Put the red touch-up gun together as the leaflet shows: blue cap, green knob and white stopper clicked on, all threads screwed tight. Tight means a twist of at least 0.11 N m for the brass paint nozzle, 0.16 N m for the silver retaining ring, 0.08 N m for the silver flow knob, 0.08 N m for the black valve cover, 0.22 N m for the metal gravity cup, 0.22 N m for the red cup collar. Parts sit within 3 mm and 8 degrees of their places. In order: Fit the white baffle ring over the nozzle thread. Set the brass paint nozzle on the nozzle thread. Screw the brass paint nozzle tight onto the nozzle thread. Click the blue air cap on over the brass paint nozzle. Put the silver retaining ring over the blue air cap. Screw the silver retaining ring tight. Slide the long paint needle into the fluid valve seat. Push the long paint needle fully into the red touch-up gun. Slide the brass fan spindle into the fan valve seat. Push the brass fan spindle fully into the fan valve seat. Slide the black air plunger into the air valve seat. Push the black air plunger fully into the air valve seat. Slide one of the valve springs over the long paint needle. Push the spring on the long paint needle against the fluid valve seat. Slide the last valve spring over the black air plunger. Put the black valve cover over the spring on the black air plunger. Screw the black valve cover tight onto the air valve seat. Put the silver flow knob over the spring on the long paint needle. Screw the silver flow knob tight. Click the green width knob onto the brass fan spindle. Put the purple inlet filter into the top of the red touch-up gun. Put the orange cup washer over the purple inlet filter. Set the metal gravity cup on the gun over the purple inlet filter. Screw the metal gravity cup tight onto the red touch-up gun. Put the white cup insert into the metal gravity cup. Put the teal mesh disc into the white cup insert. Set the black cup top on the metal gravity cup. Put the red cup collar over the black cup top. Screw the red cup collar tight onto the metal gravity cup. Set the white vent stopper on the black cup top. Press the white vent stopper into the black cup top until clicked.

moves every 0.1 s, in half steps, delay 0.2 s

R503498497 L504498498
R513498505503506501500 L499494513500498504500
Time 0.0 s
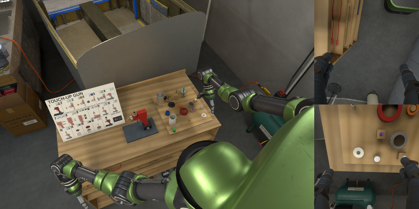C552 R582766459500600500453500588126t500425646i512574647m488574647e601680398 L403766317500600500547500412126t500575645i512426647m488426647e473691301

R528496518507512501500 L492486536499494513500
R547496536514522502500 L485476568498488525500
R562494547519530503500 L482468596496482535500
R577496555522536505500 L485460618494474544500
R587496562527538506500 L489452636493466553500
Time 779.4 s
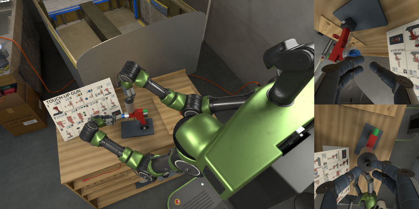C552 R459703427500600500561500421019t500481645i512518646m488518646e544689394 L431744418554554565416525549011t500515646i512487646m488487647e491728335

R512484503499504498500t500491500i500510500m500510500
R525476511498508496500t500482500i500518500m500518500
R546494525494518492500t500479500i500521500m500522500
R568530540491526489500t500485500
R589566548489534485500
R601586554488538483500i500504500m500503500
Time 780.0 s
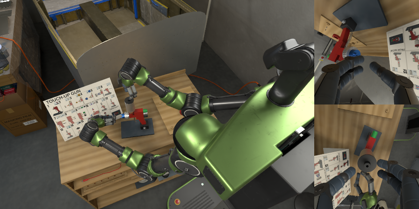C552 R463702430503600498556497417054t500463645i512535647m488535647e545690397 L431744418554554565416525549011t500515646i512487646m488487647e491728335

R609596552488542483500
R612598551489542485500
R614598545492544488500
R615598543493544490500
R619596541496544491500
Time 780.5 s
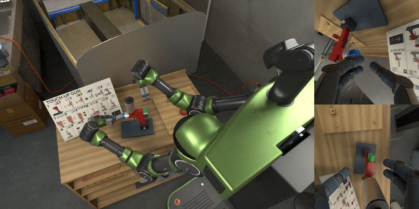C552 R484720440511599487530485406064t500459645i512540646m488540647e556703402 L431744418554554565416525549011t500515646i512487646m488487647e491728335

R623594539499542492500
R626592536501542493500
R626590531502542495500
R629586530505544498500
R631582529510542498500
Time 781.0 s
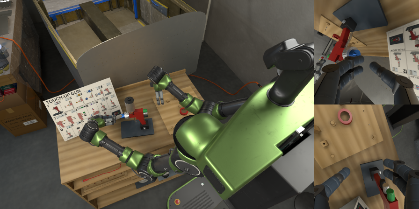C552 R509740449511598482498482402064t500459645i512540646m488540647e574718403 L431744418554554565416525549011t500515646i512487646m488487647e491728335

R634580530516542502500
R634578530520538504500
R624578532526534508500
R607578533529526511500
R572582525524516509500
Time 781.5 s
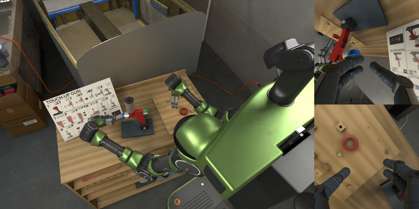C552 R535757455505599488469490406064t500459645i512540646m488540647e595731396 L431744418554554565416525549011t500515646i512487646m488487647e491728335

R540584515
R513574505
R503558503
R502536499
hold
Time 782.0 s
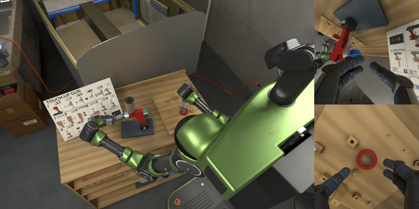C552 R547774460500600500460500408064t500459645i512540646m488540647e605735389 L431744418554554565416525549011t500515646i512487646m488487647e491728335

hold
hold
hold
hold
R502510499
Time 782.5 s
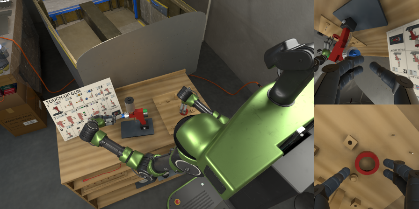C552 R547777460500600500460500408064t500459645i512540646m488540647e606735389 L431744418554554565416525549011t500515646i512487646m488487647e491728335

R502520499503502501500
R502530499
R501532497
R502530499
R502526499
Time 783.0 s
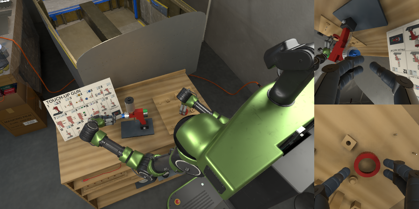C552 R547781460500600501459501409064t500459645i512540646m488540647e606735388 L431744418554554565416525549011t500515646i512487646m488487647e491728335

R502520499
R502514499
hold
R504504498
hold
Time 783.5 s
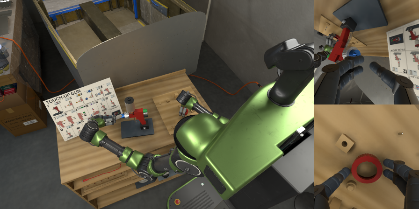C552 R547786460500600501459501409064t500459645i512540646m488540647e607735388 L431744418554554565416525549011t500515646i512487646m488487647e491728335

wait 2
Rt500504500i500496500m500496500
Rt500505500i500495500m500495500
Ri500495500m500495500
Rt500505500i500495500m500495500
Rt500503500i500498500m500498500
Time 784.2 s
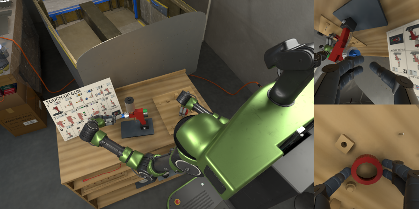C552 R547786459500600501459501409056t500463645i512536647m488536647e607735388 L431744418554554565416525549011t500515646i512487646m488487647e491728335

Rt500509499i500494499m500494499
Rt500514497i500490498m500489498
Rt500515497i500489498m500488498
Rt500516497i500487498m500486498
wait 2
R502474499
R500450500499500498500
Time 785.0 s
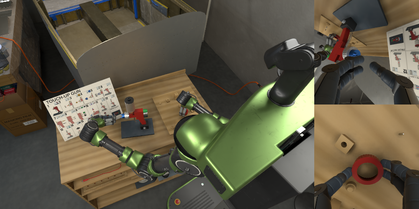C552 R547786459500600501459501409052t500466645i512534646m488535647e607735388 L431744418554554565416525549011t500515646i512487646m488487647e491728335

R491420500495498494500
R479402496492494486500
R452390495487488482500
R426384491485480481500
R404386486484470483500
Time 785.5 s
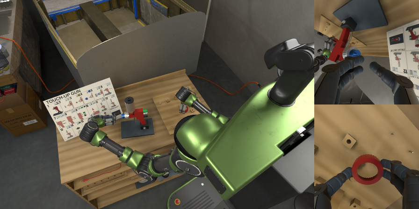C552 R545773459504600498461500408052t500466645i512534646m488535647e600733392 L431744418554554565416525549011t500515646i512487646m488487647e491728335

R393388482484464488500
R389392477484458494500
R388392475486456498500
R387394472487452501500
R388394469490450502500
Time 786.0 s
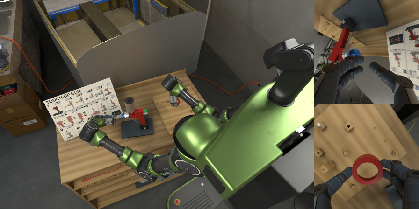C552 R524750456516598490483493402052t500466645i512534646m488535647e579722401 L431744418554554565416525549011t500515646i512487646m488487647e491728335

R390394464491448504500
R391394461492446506500
R394394458493444510500
R395394455496442511500
R397394450498442514500
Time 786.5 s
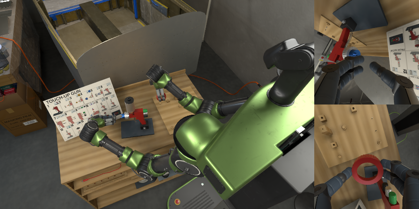C552 R500728449519598489520485403052t500466645i512534646m488535647e562708404 L431744418554554565416525549011t500515646i512487646m488487647e491728335

R397394445500442515500
R400394442501440517500
R400398437502440519500
R404408433503440521500
R411424433504444523500
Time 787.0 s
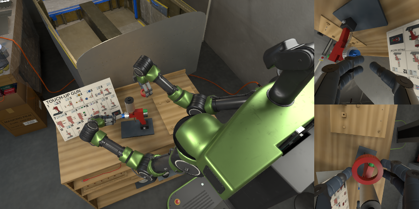C552 R478707439513599495560488421052t500466645i512534646m488535647e549694401 L431744418554554565416525549011t500515646i512487646m488487647e491728335

R429466444505456520500
R450506461504468514500
R474538476501482508500
R491544491
R501532497
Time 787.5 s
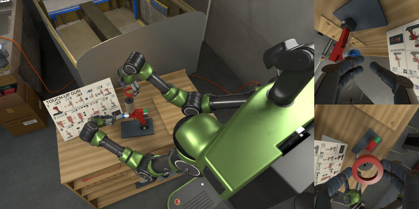C552 R461698427502600500584499445052t500466645i512534646m488535647e545690397 L431744418554554565416525549011t500515646i512487646m488487647e491728335

hold
hold
hold
hold
R504500498502500504500
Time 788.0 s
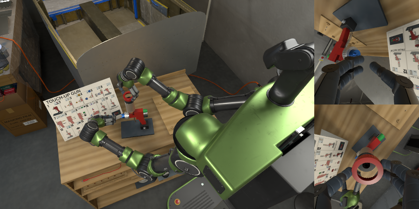C552 R460703427500600500585500447052t500466645i512534646m488535647e546692396 L431744418554554565416525549011t500515646i512487646m488487647e491728335

R505504498507500510500
R507508497509500516500
R509510496510500517500
R509510496510500517500
R509512496511500519500
R509512496513500518500
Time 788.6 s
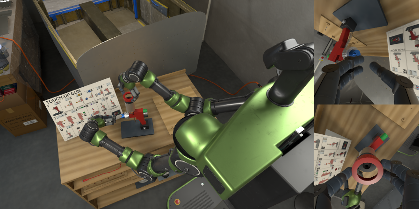C552 R460704426492600505584509447052t500466645i512534646m488535647e550699395 L431744418554554565416525549011t500515646i512487646m488487647e491728335

R509512496513500518500
R507510497509500516500
R505508498
R504508498
R504506498
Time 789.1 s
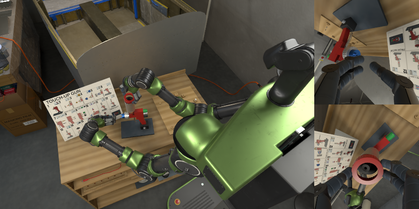C552 R461707426480597513582524448052t500466645i512534646m488535647e556707392 L431744418554554565416525549011t500515646i512487646m488487647e491728335

R504506500
R504506500
R503504501
R501502502
R499500503
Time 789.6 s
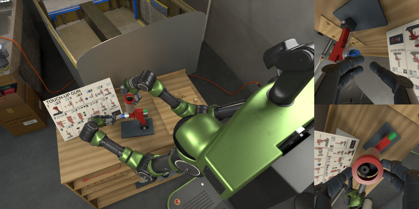C552 R461709426479597513582525448052t500466645i512534646m488535647e557708392 L431744418554554565416525549011t500515646i512487646m488487647e491728335

R499498503
R498500501499500498500
R498500501498500496500
R498500501496500491500
R499500503492500488500
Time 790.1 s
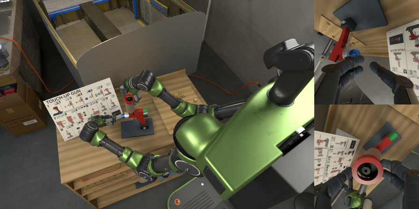C552 R460709427480597513582524448052t500466645i512534646m488535647e556707392 L431744418554554565416525549011t500515646i512487646m488487647e491728335

R499502503491500484500
R499504503488500483500
R499502503487500482500
R499502503487500482500
R501502502491500484500
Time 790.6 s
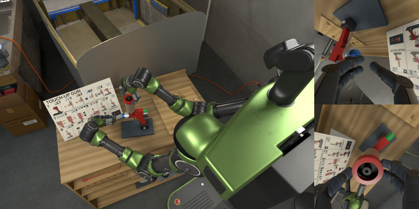C552 R459710427489599507584513447052t500466645i512535646m488535647e551701394 L431744418554554565416525549011t500515646i512487646m488487647e491728335

R502502499492500488500
R504504498
R504504498
R506506499499500498500
R504506500
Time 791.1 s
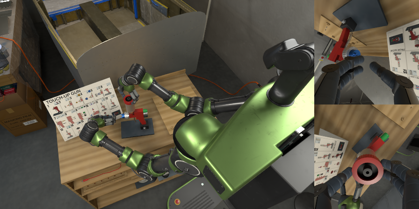C552 R459711427499600500585501447052t500466645i512535646m488535647e548696396 L431744418554554565416525549011t500515646i512487646m488487647e491728335

R504506500
hold
hold
hold
hold
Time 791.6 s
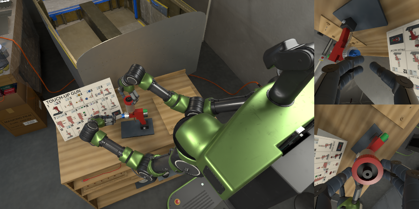C552 R459712427500600500585500447052t500466645i512534646m488535647e548696396 L431744418554554565416525549011t500515646i512487646m488487647e491728335

hold
R504502498
R504502498500504500500
R504502498500526500500
R506502499500550500500
R506502499500570500500
R506502499500578500500
R504502500500580500500
R504502500500580500500
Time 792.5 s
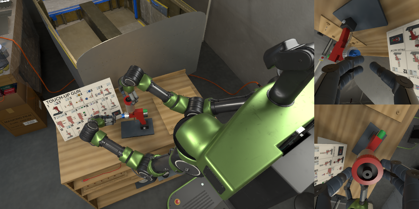C552 R459712427500600500567500426052t500466645i512534646m488535647e546694394 L431744418554554565416525549011t500515646i512487646m488487647e491728335

R504502500500582500500
R504502500502578499500
R504502500502556499500
hold
hold
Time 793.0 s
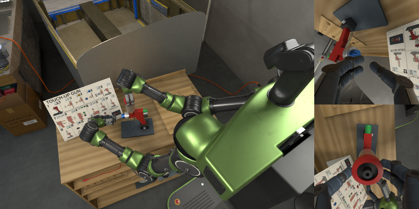C552 R460712427500600500517500401052t500466645i512534646m488535647e542687392 L431744418554554565416525549011t500515646i512487646m488487647e491728335

hold
hold
R504496500
R504494500
R504492500
hold
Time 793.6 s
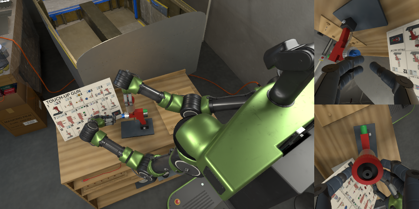C552 R460712427500600500509500400052t500466645i512534646m488535647e541686392 L431744418554554565416525549011t500515646i512487646m488487647e491728335

R504494500
hold
hold
R505498498
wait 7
R504496500t500510498i500491499m500490498
R504494500500494500500t500503500i500497500m500497500
R503494501500466500500t500499500i500501500m500501500
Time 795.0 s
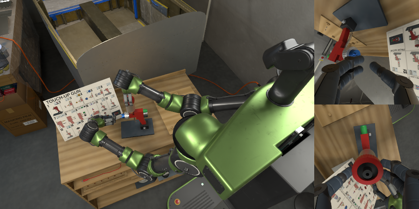C552 R460712427500600500509500400052t500466645i512534647m488535647e541686392 L431744418554554565416525549011t500515646i512487646m488487647e492728335

R503494501501436502500t500498500i500502500m500502500
R502496499501410502500t500497500i500503500m500503500
R504496498501400502500t500495500i500504500m500504500
R504498498500396500500t500495500i500504500m500505500
R502498499500402500500m500503500
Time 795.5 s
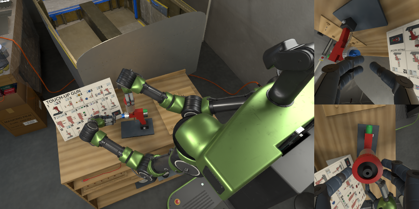C552 R459711427500600500544500410058t500463645i512537647m488538647e545692393 L431744418554554565416525549011t500515646i512487646m488487647e492728335

R503498501501430502500
R503498501501462502500
hold
hold
hold
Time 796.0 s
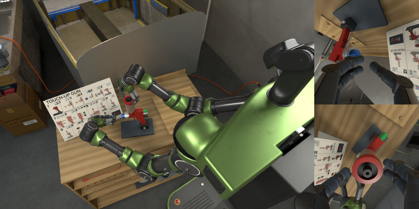C552 R459711427499600500584501445065t500458645i512540647m488541647e548696396 L431744418554554565416525549011t500515646i512487646m488487647e491728335

hold
hold
hold
R506498499
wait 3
R505504498
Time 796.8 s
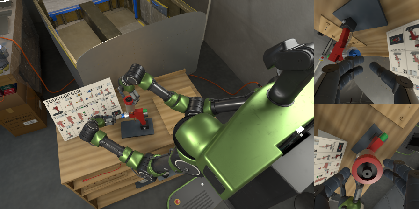C552 R460711427499600500584501445065t500458645i512540647m488541647e548696396 L431744418554554565416525549011t500515646i512487646m488487647e491728335

R505508498
hold
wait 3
Rt500505500i500495500m500495500
R504498498500502500500
Rt500505500i500495500
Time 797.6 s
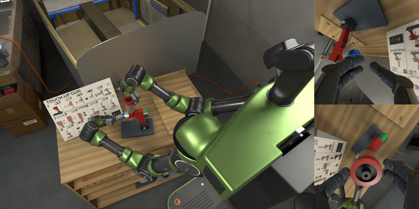C552 R460713427500600500584501445064t500459645i512540647m488541647e549697396 L431744418554554565416525549011t500515646i512487646m488487647e491728335

R504498498500508500500t500500501i500496500m500495500
R504498498500532500500t500503499i500498499m500498499
R504498498500562500500t500507499i500496499m500496499
R504498498500584500500t500512498i500494499m500494499
R504498498500596500500i500494499m500493499
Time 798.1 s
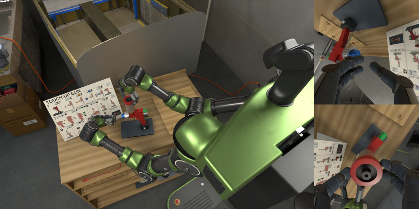C552 R460713427500600500574500433055t500463645i512534646m488535647e548696395 L431744418554554565416525549011t500515646i512487646m488487647e491728335

R506496499500598500500t500512498i500492499m500491499
R505496498501600502500i500491499m500490499
R506496499501600502500
R504498500500600500500
R504498500500600500500
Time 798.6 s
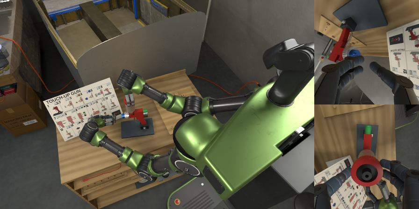C552 R460713427499600500514500401052t500464645i512533646m488535647e542688392 L431744418554554565416525549011t500515646i512487646m488487647e491728335

R504496500502596499500
R505496502502568499500
R505496502502538499500
hold
hold
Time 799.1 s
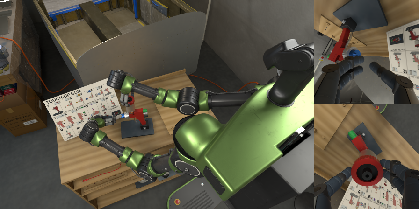C552 R460713427500600500457500410052t500465645i512534647m488535647e536674393 L431744418554554565416525549011t500515646i512487646m488487647e491728335

hold
hold
R506498499500500500500
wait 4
R505498502501498502500t500505499i500495499m500494499
R505498502501490502500t500501500i500499500m500499500
R503498503501456502500t500499500i500501500m500501500
